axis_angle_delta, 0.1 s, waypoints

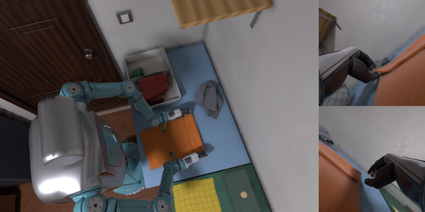R 580 -164 834, 75 0 -67, 67 0 75, 16, tips 15 31 124, 21 62 125, 4 62 125. L 586 115 833, 75 0 -66, -66 -1 -75, 17, tips 15 -31 124, 21 -63 125, 4 -63 125. Base. Camera 367 -256 2044, 5 37 -93, 95 -32 -7

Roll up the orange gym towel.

right position: 0.0 0.0 0.0; gripper: 1.6; thumb: 0.0 0.0 0.0; index: 0.0 0.0 0.0; middle: 0.0 0.0 0.0
left position: -0.1 1.3 0.1; rotation: 0.51 -0.84 0.19 0.3; gripper: 1.7; thumb: 0.0 0.0 0.0; index: 0.0 0.0 0.0; middle: 0.0 -0.1 0.0
base: -0.1 0.0 0.0
